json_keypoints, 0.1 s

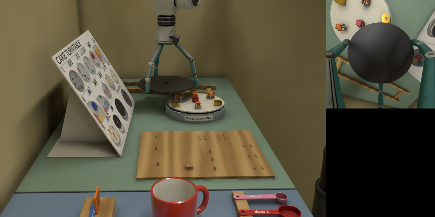R 435 -418 79, 0 0 -100, 86 -50 0, 175, tips 0 -105 194, 91 52 194, -90 52 194. Base. Camera 928 748 459, -36 -87 -35, -92 38 -1
{"arm": {"points": [434.4, -417.3, 198.6, 350.8, -368.4, 78.1, 519.1, -466.6, 79.0], "thumb": [0.0, -105.0, 193.7], "index": [90.5, 52.3, 193.9], "middle": [-90.5, 52.4, 194.4]}, "base": [0.0, 0.0, 0.000]}

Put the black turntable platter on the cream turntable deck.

{"arm": {"points": [429.8, -408.3, 199.1, 346.9, -357.9, 78.8, 513.5, -459.1, 79.4], "thumb": [0.0, -98.5, 196.1], "index": [81.5, 46.7, 197.3], "middle": [-80.5, 46.4, 198.7]}, "base": [0.0, -0.1, 0.000]}
